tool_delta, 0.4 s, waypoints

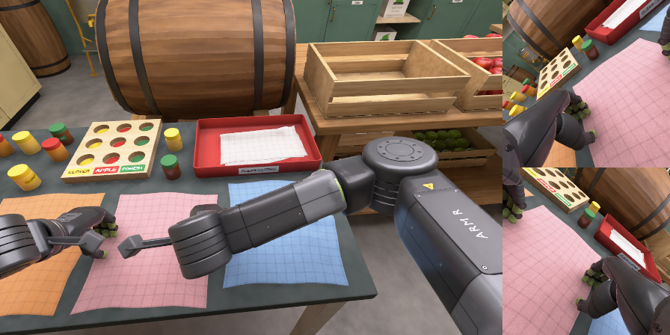R -97 502 254, -2 100 -1, -12 0 99, 31, tips 15 23 124, 21 70 125, 4 69 125, -13 70 122, -27 72 109. L -311 503 250, 2 100 0, 3 0 -100, 31, tips 15 -24 124, 21 -70 126, 4 -69 125, -13 -71 122, -28 -72 109. Base. Head -3 42. Camera 518, 0 73 69, 100 -1 0

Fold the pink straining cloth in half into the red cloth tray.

R500499504498500500501t500500500i500500500m500501500r500499500l499500500 L500500504502500500501t500500500i500500500m500497501r500500500l500501500 B500500500
